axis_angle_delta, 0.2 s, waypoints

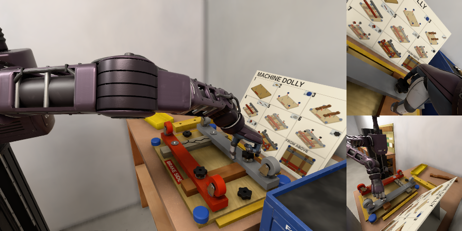R 639 -254 75, -1 0 -100, 97 -24 -1, 39, tips 13 4 104, 12 76 105, 5 36 62, -8 34 55, -18 33 49. Base. Camera 286 -645 435, 30 86 -41, 93 -36 -7

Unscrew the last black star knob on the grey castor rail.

position: 1.0 0.1 0.4; rotation: -0.25 -0.97 0.04 0.3; gripper: 3.9; thumb: 0.0 0.0 0.0; index: 0.0 -0.1 0.0; middle: 0.0 0.0 -0.1; ring: 0.0 0.0 0.0; little: 0.0 0.0 0.0
base: 0.0 0.0 0.0
